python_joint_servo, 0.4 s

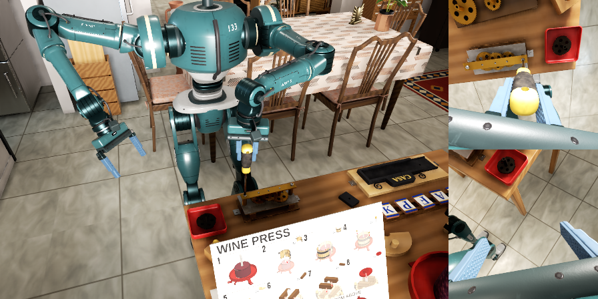R joints 6 110 -42 127 -72 22 -33, 339 -351 177, 36 37 -86, 71 -71 -1, 110. L joints 91 10 -91 77 92 -89 -133, 491 -8 243, -2 0 -100, -35 -94 1, 33. Torso joints 438. Base. Camera 1154 -261 816, -76 21 -61, 28 96 -1
right.servo_j([0.113, 1.917, -0.730, 2.216, -1.262, 0.389, -0.578])
right.gripper.move(0.110)
left.servo_j([1.581, 0.169, -1.592, 1.341, 1.600, -1.556, -2.328])
left.gripper.move(0.033)
torso.move(0.438)
base.move(0.000, 0.000, 0.000)

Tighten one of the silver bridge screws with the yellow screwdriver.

right.servo_j([0.115, 1.919, -0.732, 2.217, -1.259, 0.390, -0.580])
left.servo_j([1.589, 0.168, -1.589, 1.352, 1.598, -1.556, -1.482])
left.gripper.move(0.000)
